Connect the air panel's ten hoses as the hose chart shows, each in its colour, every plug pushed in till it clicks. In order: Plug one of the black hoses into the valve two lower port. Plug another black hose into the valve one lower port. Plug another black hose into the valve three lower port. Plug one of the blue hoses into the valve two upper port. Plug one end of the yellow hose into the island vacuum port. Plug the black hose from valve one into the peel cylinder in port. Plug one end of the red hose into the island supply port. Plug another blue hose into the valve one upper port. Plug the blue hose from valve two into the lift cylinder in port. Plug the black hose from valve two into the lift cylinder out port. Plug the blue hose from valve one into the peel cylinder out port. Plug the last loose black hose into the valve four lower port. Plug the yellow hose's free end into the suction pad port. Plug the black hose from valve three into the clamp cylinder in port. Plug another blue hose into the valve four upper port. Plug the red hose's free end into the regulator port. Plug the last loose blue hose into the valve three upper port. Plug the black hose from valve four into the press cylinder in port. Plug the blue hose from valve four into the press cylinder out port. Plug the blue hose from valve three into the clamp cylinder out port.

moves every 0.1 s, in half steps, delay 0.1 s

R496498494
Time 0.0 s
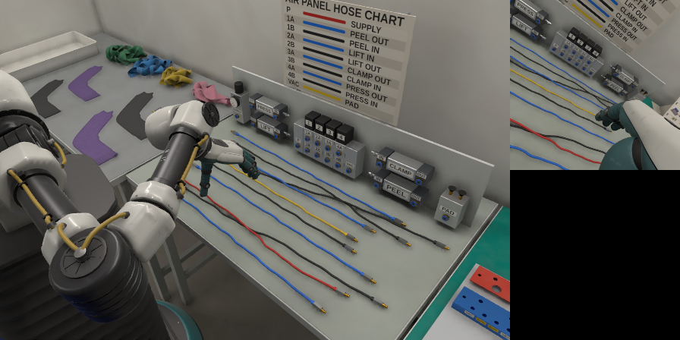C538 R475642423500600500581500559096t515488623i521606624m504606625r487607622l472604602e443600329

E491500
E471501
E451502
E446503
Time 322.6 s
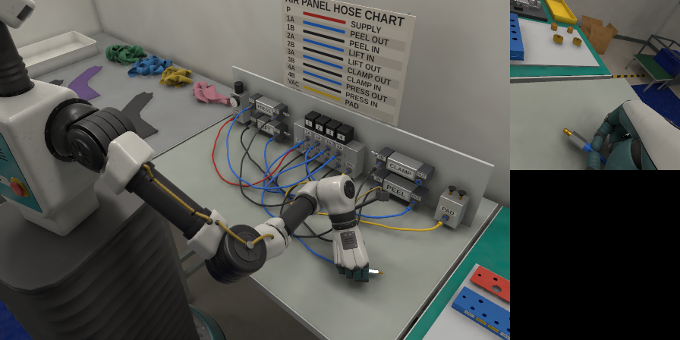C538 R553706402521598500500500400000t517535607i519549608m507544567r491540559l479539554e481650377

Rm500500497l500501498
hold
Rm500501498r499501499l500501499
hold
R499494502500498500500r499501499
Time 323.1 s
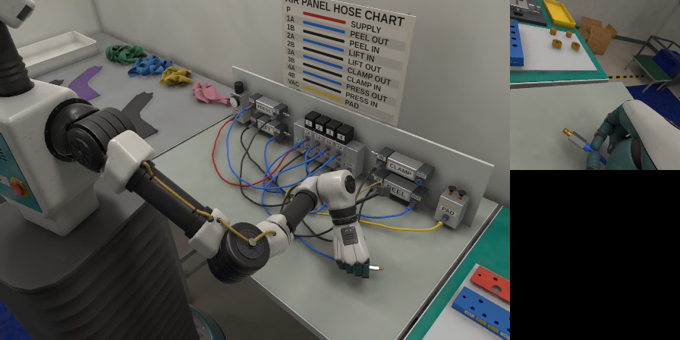C538 R553703402521598500500500400000t517534607i519550608m507544563r490541557l478541551e483647375

R504478508500494500500r500502499l500501500
R512460518498488499500
R522438531500480497500
R531426540501472498500
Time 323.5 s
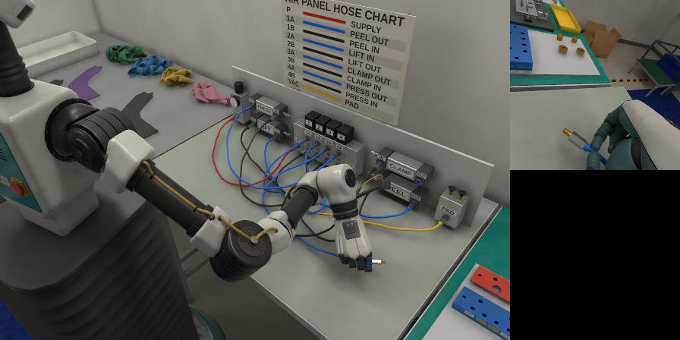C538 R555698405521598501506500400000t517534607i519550608m507545563r490543556l478542551e484645374

R536426546500468500500
R536438549500466500500
R538452553501464498500
R541464552501464498500
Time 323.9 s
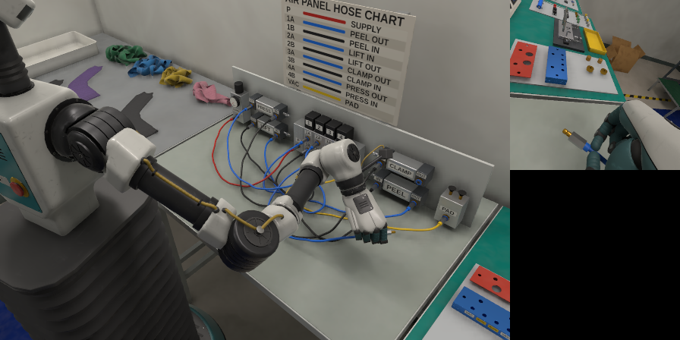C538 R563684414520598506529500404000t517534607i519550608m507545563r490543556l478542551e488642378

R540474551501464498500t502514492i503486489
R540480551500464497500t502516490i504484487
R540486551500464497500t502518488i504482485
R538492553501464498500t503521486i505481483
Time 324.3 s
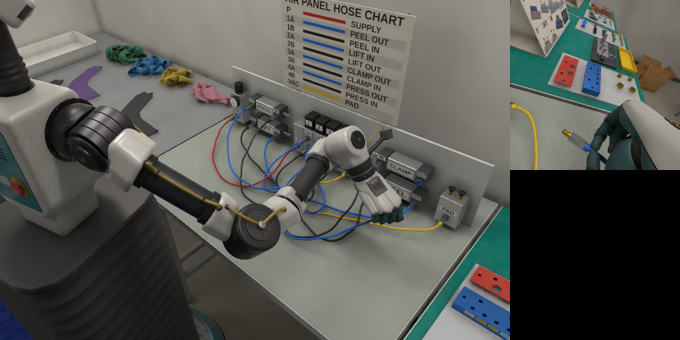C538 R572680425519598511552500415000t517534607i519549608m507545563r490543556l478542551e488645386

R538494553502462497500t503523485i505479481
R540496551502464497500t504525483i506478479
R541502552501468498500
R542508551501472498500
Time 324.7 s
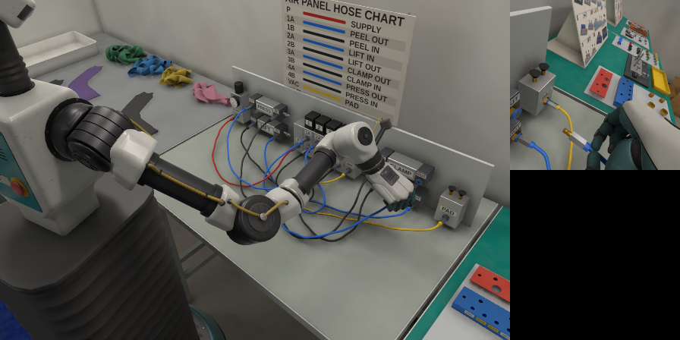C538 R580679436516597517572500431000t517535607i519549608m507545563r490543556l478542551e489647396

R534512542501480498500
R525510530501486498500
R510504517
R501498506t503523484i505479481
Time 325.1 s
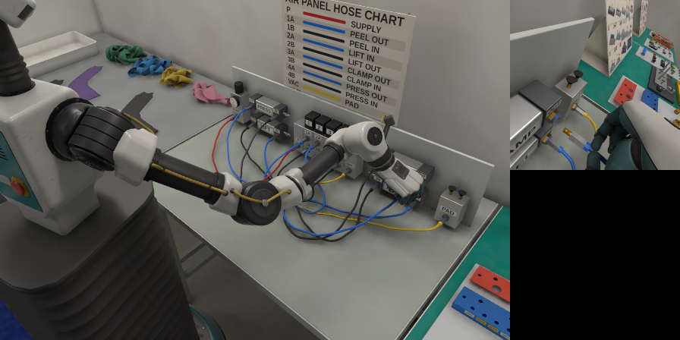C538 R587682444513597519581500442000t517535607i519549608m507545563r490543556l478542551e490647408

Rt503521486i505480483
R497496498t502516490i504484487m500501498r500501499l500500499
Rt502512493i503487491
Rm500500499
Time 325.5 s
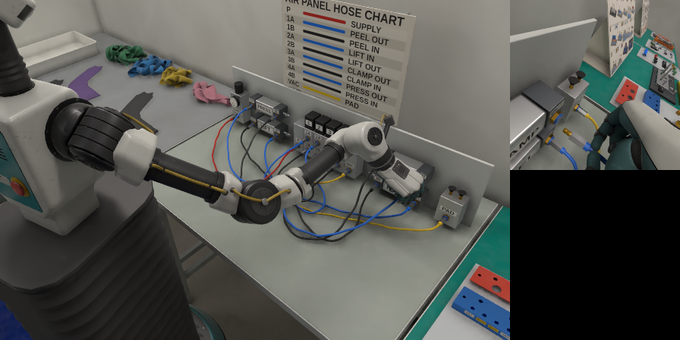C538 R587682444514597519581500441000t517535607i519550608m507545562r490543555l478542551e490647410

Rt501512493i503487491
R497496498m500500501
R498496496l501500501
Rr499499501
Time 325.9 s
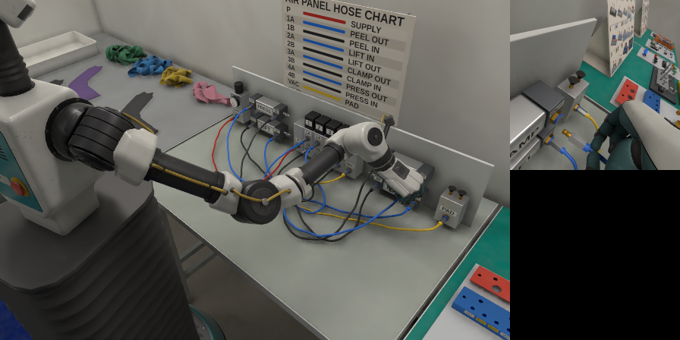C538 R587682444514597519581500441000t517534607i519550608m507545562r490544555l478542550e490647410

hold
hold
R503494500
R509494501
R512496501
